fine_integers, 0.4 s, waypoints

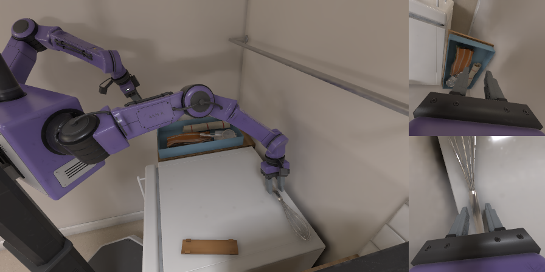R 431 -693 34, -15 -20 -97, -62 78 -7, 38. L 431 -53 298, 42 -2 -91, 59 77 25, 36. Base. Camera -139 -676 644, 73 38 -57, 45 -89 -2
43056,-69280,3359,9461,-27645,2152,3829,43136,-5280,29849,9394,25600,1792,3617,0,0,0

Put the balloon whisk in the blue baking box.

42797,-69584,1997,9463,-27667,2194,3829,43174,-5255,29883,9393,25601,1796,3617,-7,0,1
